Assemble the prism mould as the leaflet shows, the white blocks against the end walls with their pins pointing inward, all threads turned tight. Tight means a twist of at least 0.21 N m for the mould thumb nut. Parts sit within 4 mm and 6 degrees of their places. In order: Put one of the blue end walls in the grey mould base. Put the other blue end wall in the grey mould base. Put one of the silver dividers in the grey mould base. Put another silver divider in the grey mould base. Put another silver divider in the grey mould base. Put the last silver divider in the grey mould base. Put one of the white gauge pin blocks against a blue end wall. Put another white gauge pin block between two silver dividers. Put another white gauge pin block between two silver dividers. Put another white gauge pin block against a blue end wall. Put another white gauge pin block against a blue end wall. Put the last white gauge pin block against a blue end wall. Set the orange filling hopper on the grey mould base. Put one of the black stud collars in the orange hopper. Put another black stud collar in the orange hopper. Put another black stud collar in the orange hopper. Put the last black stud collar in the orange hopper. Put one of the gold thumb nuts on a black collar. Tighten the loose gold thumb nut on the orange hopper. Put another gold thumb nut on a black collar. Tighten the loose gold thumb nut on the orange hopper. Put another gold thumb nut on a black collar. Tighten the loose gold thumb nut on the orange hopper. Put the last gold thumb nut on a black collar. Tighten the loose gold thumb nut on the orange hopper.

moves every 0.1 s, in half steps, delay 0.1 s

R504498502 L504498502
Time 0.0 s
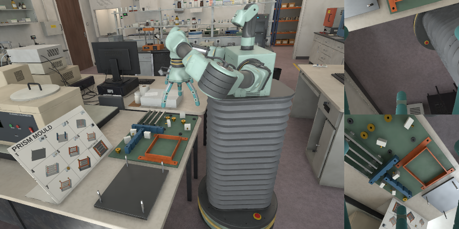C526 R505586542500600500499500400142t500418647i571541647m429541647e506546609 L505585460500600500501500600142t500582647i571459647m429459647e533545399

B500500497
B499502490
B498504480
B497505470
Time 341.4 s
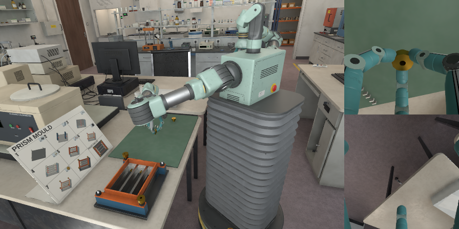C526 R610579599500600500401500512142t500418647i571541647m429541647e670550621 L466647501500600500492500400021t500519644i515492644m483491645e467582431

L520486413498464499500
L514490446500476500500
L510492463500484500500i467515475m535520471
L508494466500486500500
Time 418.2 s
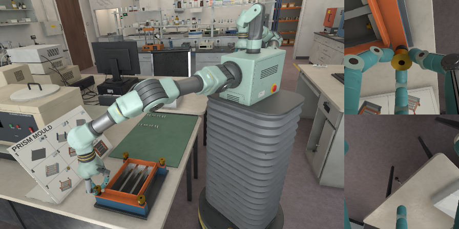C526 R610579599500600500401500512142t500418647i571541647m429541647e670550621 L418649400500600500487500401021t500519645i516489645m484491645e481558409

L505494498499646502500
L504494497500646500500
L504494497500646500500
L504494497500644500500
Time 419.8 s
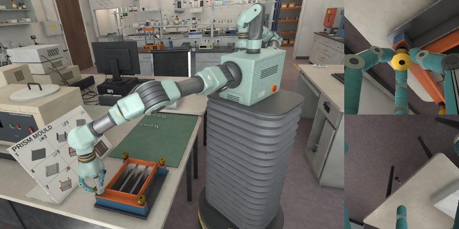C526 R610579599500600500401500512142t500418647i571541647m429541647e669551621 L419649400500600500541500591021t500519645i516490645m485491645e482559408

L503494499500530500500t500480489i478519483m522515484
Lm522515485
Lt500479489
hold
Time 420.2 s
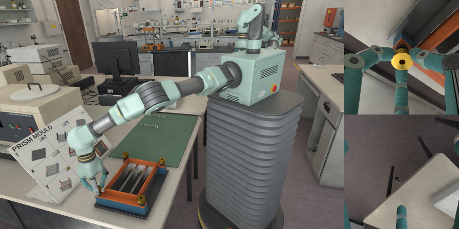C526 R610579599500600500401500512142t500418647i571541647m429541647e669551621 L418649400500600500559500581022t500520645i517491645m485491645e482560408

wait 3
L504492502
hold
hold
L504490500t500484492i482514488m516512489
Lt500494498i494505497m506504497
L504488500500496500500t500501500i501500500m499500500
L504488502500488500500t500502500i501499500m498499500
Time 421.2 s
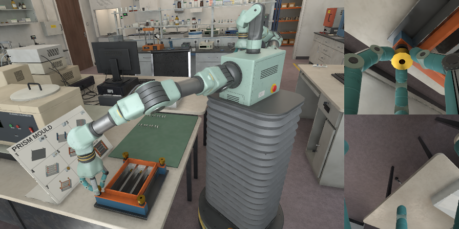C526 R610579599500600500401500512142t500418647i571541647m429541647e670551621 L419649400500600500558500581024t500521646i518491646m484491645e482559407

L504490502500462500500t500503500i502499500m497499500
L503492499500430500500t500504500i502499500m497499500
L503494499500396500500t500502500
L503494499500372500500t500501500i502499500m498499500
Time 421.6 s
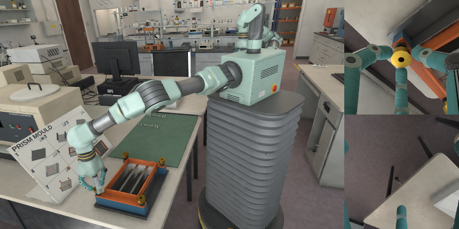C526 R610579599500600500401500512142t500418647i571541647m429541647e670551621 L419647400500600500534500594031t500525646i521489646m481489646e482559407

L502496501500360500500t500501500i502498500m497498500
L504496500500354500500t500502500i502498500m496498500
L504496500500354500500i502498500e501502498
L504496500500354500500t500502501m498499501
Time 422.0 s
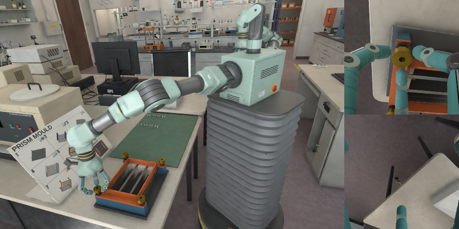C526 R610579599500600500401500512142t500418647i571541647m429541647e669551621 L419647400500600500453500588036t500526646i523487646m478487646e482558408

L502498501500354500500
L503498499500354500500
L502498501500352500500
L502496501500352500500
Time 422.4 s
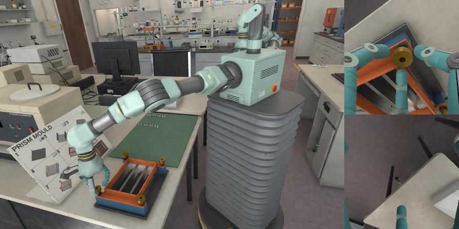C526 R610579599500600500401500512142t500418647i571541647m429541647e669551621 L419647400500600500402500520039t500528647i524486646m476486647e482558408

L502496501500354500500
L503496499500354500500e497502501
L503498499500354500500
L502496501500352500500
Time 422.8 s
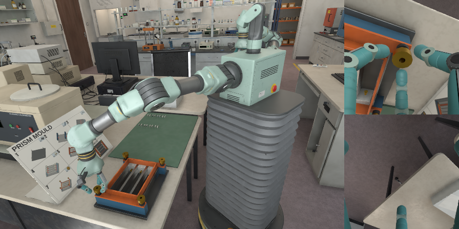C526 R610579599500600500401500512142t500418647i571541647m429541647e669551621 L419647400500600500422500437039t500528647i524486646m476486647e481557408

L503498499500354500500
L502496501500354500500
L502496501500354500500
L503496499500352500500e498506499
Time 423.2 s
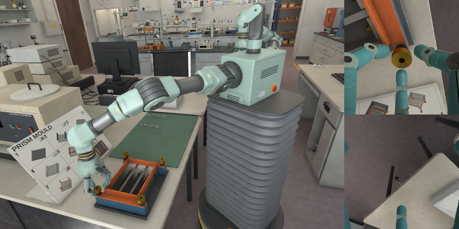C526 R610579599500600500401500512142t500418647i571541647m429541647e669551621 L419647400500600500500500400039t500528647i524486646m476486647e481557409

L503498499500352500500
L503500499502354501500
L503500499500354500500
L503500499500356500500
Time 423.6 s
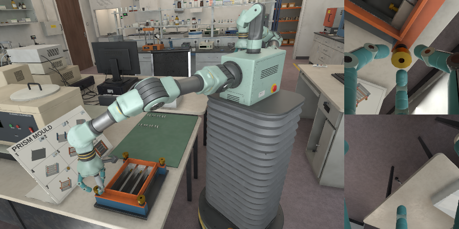C526 R610579599500600500401500512142t500418647i571541647m429541647e669550621 L419648400500600500577500436039t500528647i524486646m476486647e481557409

L502500501500374500500
L502500501502398501500
L503498499502438501500
L503496499500470500500
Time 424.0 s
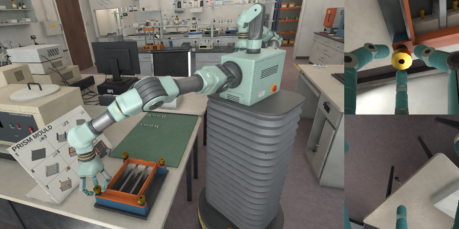C526 R610579599500600500401500512142t500418647i571541647m429541647e669551621 L418648400500600500600500504039t500528647i524486646m476486647e480557409

hold
hold
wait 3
L503498499
L503500499
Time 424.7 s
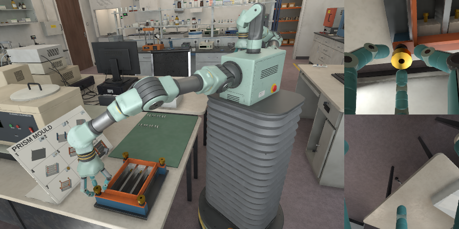C526 R610579599500600500401500512142t500418647i571541647m429541647e669550621 L418648400500600500599500511039t500528647i524486646m476486647e480557410

hold
hold
L503498499500496500500t500495500i497501500m504502500
L503498499500494500500t500489500i491505500m509505500
L503498499500498500500t500491497i490505497m510506496
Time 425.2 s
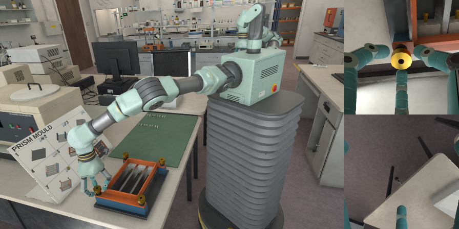C526 R610579599500600500401500512142t500418647i571541647m429541647e669550621 L419648400500600500599500512036t500526647i523487646m478487647e480557410

L502498501502504501500t500481491i476514487m524514486
L503498499501510503500t500472483i466520474m534519474
L503496499499518502500
L503494499499544502500t500478489i474516483m526514483
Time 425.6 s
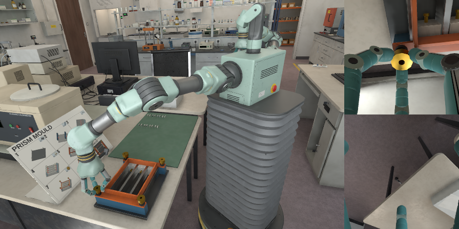C526 R610579599500600500401500512142t500418647i571541647m429541647e669550621 L418649400500600500600500510022t500519645i517490645m484491645e480557410

L503494499500574500500t500480489i476516484m524515484
L503494499500606500500
L503496499500628500500
L503496499499642502500
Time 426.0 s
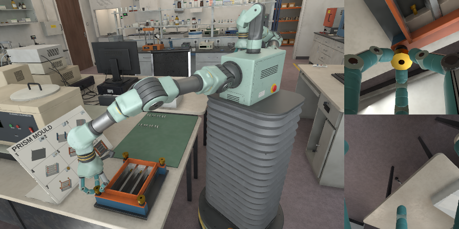C526 R610579599500600500401500512142t500418647i571541647m429541647e669551621 L418649400500600500593500464022t500519645i517489645m484491645e480557410

L503496499500646500500e505510496
L504496500500648500500t500478488i474518482m526516482
L503496499500648500500t500475486i471520478m530518478
L504496500500648500500t500472483i468522474m533519474
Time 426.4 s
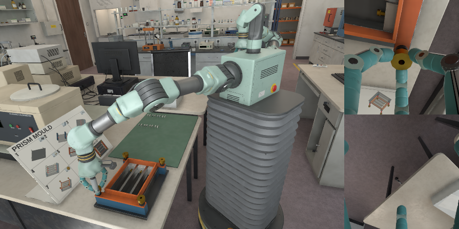C526 R610579599500600500401500512142t500418647i571541647m429541647e669550621 L418649400500600500532500405022t500519645i516489645m484491645e481558409

L504496500499648502500t500471482i467523472m534520472
L504496500499648502500
L503496499502648501500m534520473
L503496499500648500500
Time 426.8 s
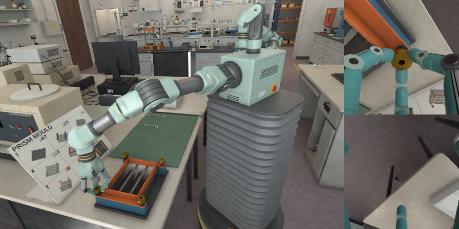C526 R610579599500600500401500512142t500418647i571541647m429541647e669550621 L418649400500600500446500416021t500519645i516490645m484491645e481558409

L503496499500648500500
L504496497499648502500
L504496497500648500500
L504496497500648500500e502508496
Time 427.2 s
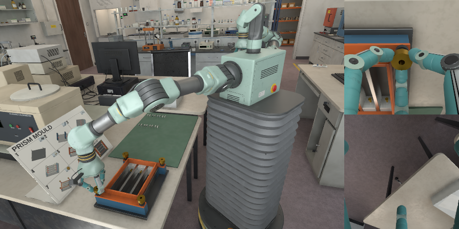C526 R610579599500600500401500512142t500418647i571541647m429541647e669550621 L419649400500600500401500489021t500519645i516490645m484491645e481558409

L503496499500646500500
L503496499500628500500
L503496499500606500500t500476486i474521479m528517479
L503496499500580500500t500479489i478519484m524515484
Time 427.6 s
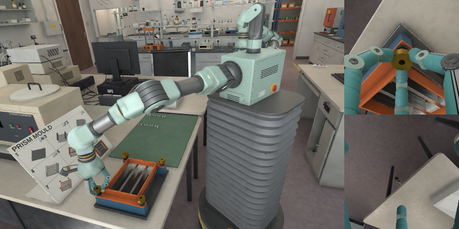C526 R610579599500600500401500512142t500418647i571541647m429541647e669550621 L419649400500600500425500566021t500519645i516489645m484491645e481559408

L503496499500564500500t500476487i475521481m528516481
L503496499500554500500t500473484i472522476m532517476
L504498500500548500500t500470482i469524473m536517472
L504496500500534500500
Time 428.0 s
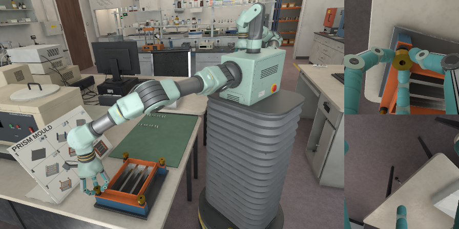C526 R610579599500600500401500512142t500418647i571541647m429541647e669550621 L418649400500600500456500590021t500519645i515492644m481494645e481559408

Li470521475m538516472
Lt500471482i470520475
hold
hold
L506498501500532500500
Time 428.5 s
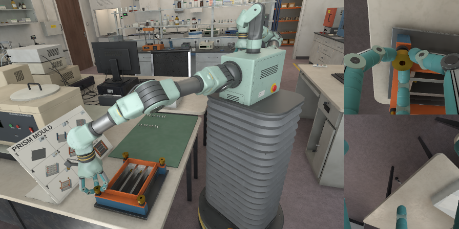C526 R610579599500600500401500512142t500418647i571541647m429541647e670550621 L418649400500600500466500594021t500519645i516493644m481494646e481559408

L504498500500562500500
L505498498500586500500
L505498498500588500500
L507498499500564500500i471520476m540514471
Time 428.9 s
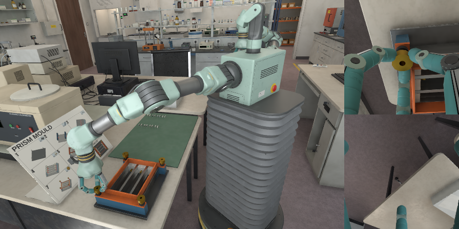C526 R610579599500600500401500512142t500418647i571541647m429541647e670550621 L418649400500600500493500600021t500519645i515492644m480495646e481559408

hold
L508496497500512500500t499471482i475523476m542510470
hold
Lt499471482i473526474m541509471
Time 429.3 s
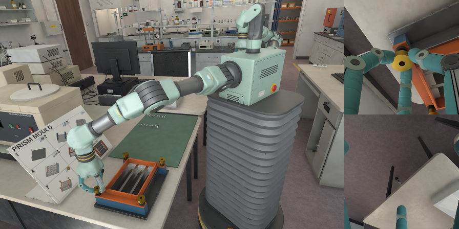C526 R610579599500600500401500512142t500418647i571541647m429541647e670550621 L418649400501600500520500598021t500519645i514489645m481497645e481559408

L502498496499504502500t499471482i471526474m539508473
L502498496499522502500
L502496496500542500500
L501496498500556500500t499471482i471527473m539506473
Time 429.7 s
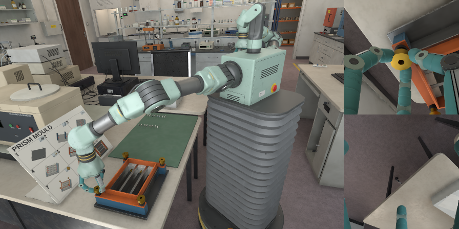C526 R610579599500600500401500512142t500418647i571541647m429541647e669550621 L419649400500600500524500597020t500518645i516489645m482497645e481559408

L501496498500558500500
L501496498500544500500t499472483i473531473m540503473
Lt499473483i475534473m541501473
Lt499473483i476536472m542499473
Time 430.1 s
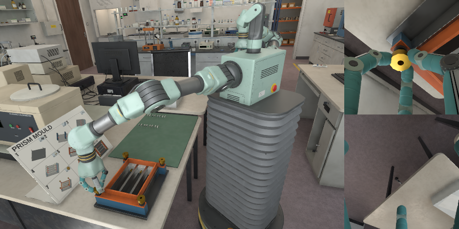C526 R610579599500600500401500512142t500418647i571541647m429541647e669550621 L419649400500600500553500585020t500517645i512485644m482500644e481559408

Lt499473482m542498473
Lt498473482i477538471m542497473
L500496496499508502500t498473482m542496473
L500496496499532502500t498473483i478539471e502506496
